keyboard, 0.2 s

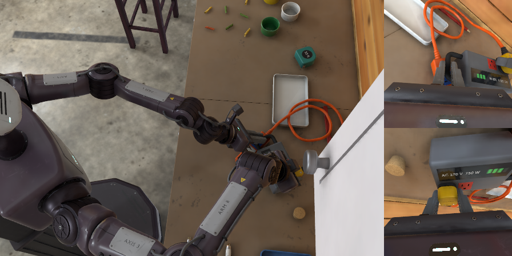R 249 1087 341, 52 83 21, -37 0 93, 35. L 162 1116 469, 81 57 11, 35 -33 -88, 12. Camera 2073, -5 91 41, 100 5 0

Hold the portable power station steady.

R> s1 x35 L> s1 x12
